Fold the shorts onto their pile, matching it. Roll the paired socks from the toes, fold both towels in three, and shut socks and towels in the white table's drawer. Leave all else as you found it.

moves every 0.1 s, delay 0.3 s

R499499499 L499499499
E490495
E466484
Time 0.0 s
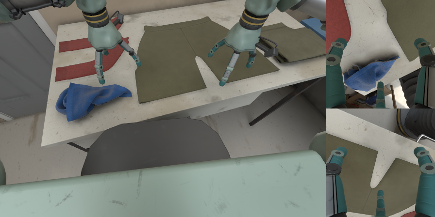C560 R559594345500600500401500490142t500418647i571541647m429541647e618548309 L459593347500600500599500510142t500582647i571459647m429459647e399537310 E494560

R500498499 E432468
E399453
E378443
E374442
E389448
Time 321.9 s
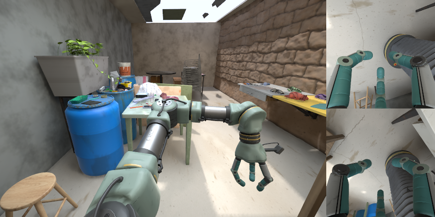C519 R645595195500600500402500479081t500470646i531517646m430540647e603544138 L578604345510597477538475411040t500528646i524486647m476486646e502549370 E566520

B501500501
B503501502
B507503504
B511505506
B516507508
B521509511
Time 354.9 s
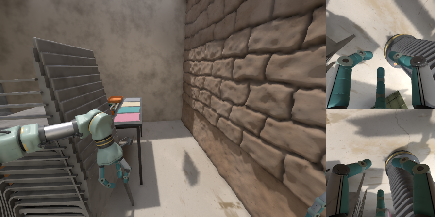C515 R628596307500600500445500416081t500470646i531517646m430540647e638546238 L474606366524597491590475464040t500528646i524486647m476486646e403551330 E521515

hold
hold
hold
hold
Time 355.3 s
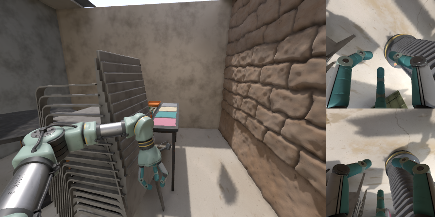C514 R638597287500600500433500426081t500470646i531517646m430540647e638546216 L495606368522597487583475450040t500528646i524486647m476486646e420551344 E530514

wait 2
B495502496
B485505488
B473508479
B463511471
B454515465
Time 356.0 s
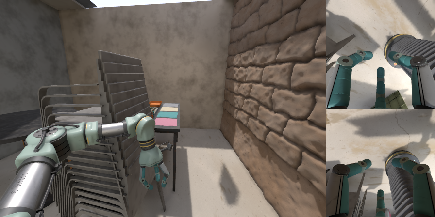C514 R638597286500600499433499426081t500470646i531517646m430540647e636546213 L495606368522597487583475450040t500528646i524486647m476486646e419551343 E530514

B446518458
B440521454
B437522450
B435523448
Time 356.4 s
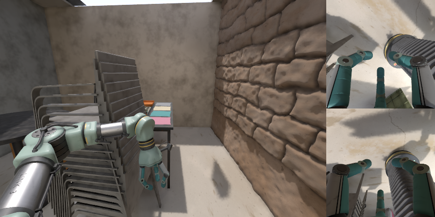C514 R637597286500600500433500426081t500470646i531517646m430540647e635546211 L495606368522597487583475450040t500528646i524486647m476486646e418551343 E530514

B434523448
B435522450
B439521452
B445519456
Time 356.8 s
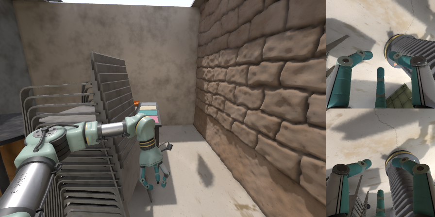C514 R638597286500600500433500426081t500470646i531517646m430540647e635546211 L496606368522597487583475450040t500528646i524486647m476486646e419551343 E530514

B453516462
B461513470
B471509478
B482506486
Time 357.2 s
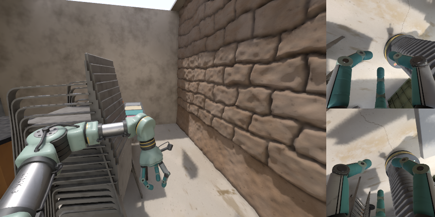C514 R638597287500600500433500426081t500470646i531517646m430540647e638546217 L496606369522597487583475450040t500528646i524486647m476486646e421551345 E530514

B493502493
B497499494
B497497488
B494496478
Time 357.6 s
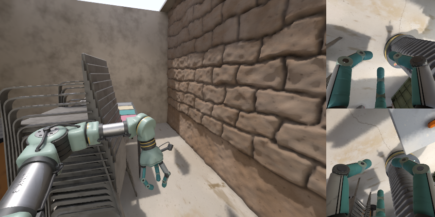C513 R638597287500600500433500426081t500470646i531517646m430540647e639546218 L496606369522597487583475450040t500528646i524486647m476486646e421551345 E530514

B491494469
B488492460
B486491452
B484490444
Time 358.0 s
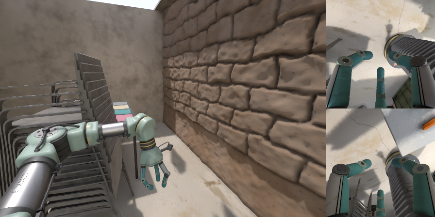C514 R638597286500600499433499426081t500470646i531517646m430540647e638546215 L496606368522597487583474450040t500528646i524486647m476486646e420551343 E530514

B482489437
B480488431
B479487426
B477486422
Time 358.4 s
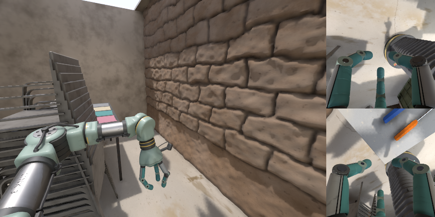C514 R638597286500600500433500426081t500470646i531517646m430540647e638546211 L496606368522597487583474450040t500528646i524486647m476486646e423551344 E530514

B476485418
B475485415
B475485414
B474485413
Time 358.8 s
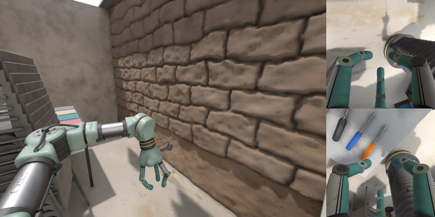C514 R638597286500600500433500426081t500470646i531517646m430540647e638546216 L496606368522597487583475450040t500528646i524486647m476486646e420551344 E530514

B474485414
B475485415
B476485418
B477486421
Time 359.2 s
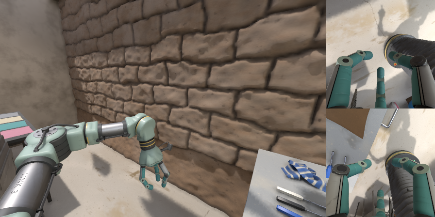C514 R638597286500600500433500426081t500470646i531517646m430540647e637546210 L496606368522597487583475450040t500528646i524486647m476486646e423551344 E530514

B478487426
B480488431
B482489437
B484490444
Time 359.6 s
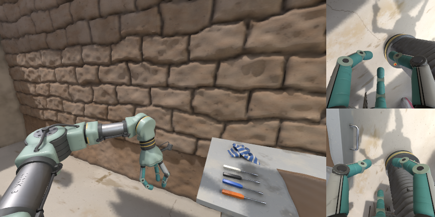C514 R638597286500600500433500426081t500470646i531517646m430540647e637546211 L496606368522597487583475450040t500528646i524486647m476486646e423551345 E530514

B486491452
B488492460
B491494468
B493496477
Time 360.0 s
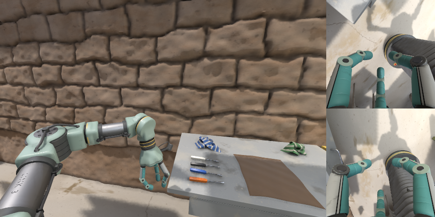C514 R638597286500600500433500426081t500470646i531517646m430540647e638546213 L496606369522597487583475450040t500528646i524486647m476486646e422551345 E530514

B496498486
B499499493
B503498493
B506495487
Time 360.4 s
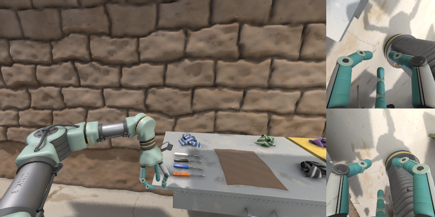C514 R638597287500600500433500426081t500470646i531517646m430540647e637546216 L496606369522597487583475450040t500528646i524486647m476486646e420551345 E530514

B510492477
B514489468
B518485459
B521482451
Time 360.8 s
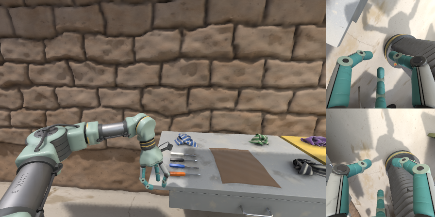C514 R638597286500600500433500426081t500470646i531517646m430540647e639546215 L496606369522597487583474450040t500528646i524486647m476486646e423551345 E530514

B524480443
B526478436
B529475430
B531472425
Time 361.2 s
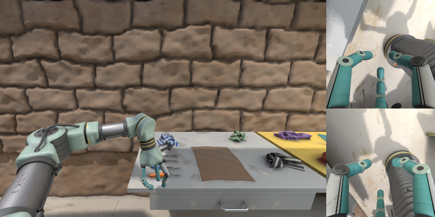C514 R638597286500600500433500426081t500470646i531517646m430540647e640546214 L496606369522597487583474450040t500528646i524486647m476486646e425551346 E530514

B532471421
B533470417
B535469415
B536468414
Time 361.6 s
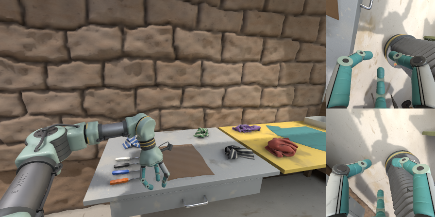C514 R638597286500600500433500426081t500470646i531517646m430540647e639546216 L496606368522597487583474450040t500528646i524486647m476486646e421551344 E530514

B535468414
B534469414
B534470416
B533471419
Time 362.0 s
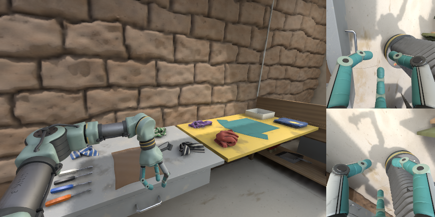C514 R638597286500600500433500426081t500470646i531517646m430540647e640546212 L496606368522597487583474450040t500528646i524486647m476486646e426551347 E530514

B532472423
B530473427
B527476433
B525478440
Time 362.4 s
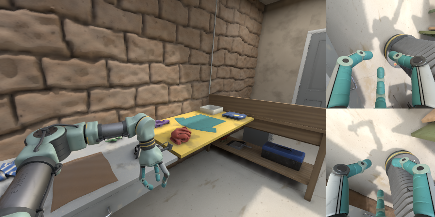C514 R638597286500600500433500426081t500470646i531517646m430540647e638546216 L496606368522597487583475450040t500528646i524486647m476486646e420551344 E530514

B522481447
B519484455
B515488463
B512491472
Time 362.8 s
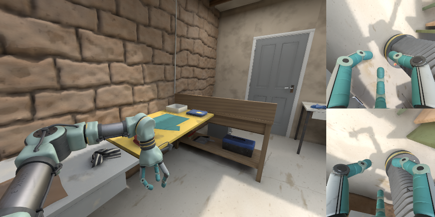C514 R638597286500600500433500426081t500470646i531517646m430540647e637546216 L495606368522597487583475450040t500528646i524486647m476486646e419551344 E530514

B508494481
B504497491
B502499498
B503500500
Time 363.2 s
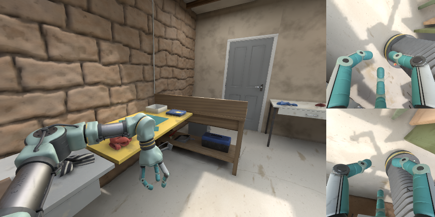C514 R638597286500600500433500426081t500470646i531517646m430540647e637546216 L495606368522597487583475450040t500528646i524486647m476486646e419551344 E530514

B506500499
B510501499
B514501499
B517501498
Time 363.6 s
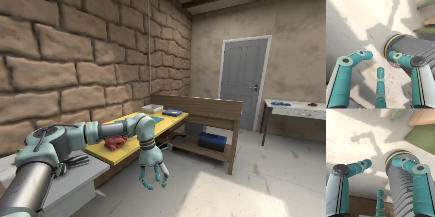C514 R638597286500600500433500426081t500470646i531517646m430540647e638546216 L496606368522597487583475450040t500528646i524486647m476486646e420551344 E530514

B520501497
B524501496
B527501496
B530501496
